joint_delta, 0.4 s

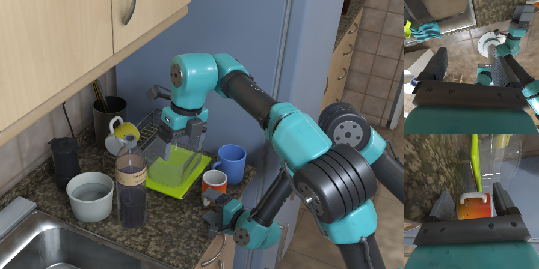R joints -35 56 110 38 -74 61, 650 57 52, 100 -1 -8, 8 1 100, 73. L joints -20 22 75 -26 89 10, 607 250 387, 6 10 -99, -19 -97 -12, 83. Camera -30 987 1103, 50 -65 -57, -77 -64 5

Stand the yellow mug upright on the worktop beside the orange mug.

R521427625475465543500 L466540553325387284500
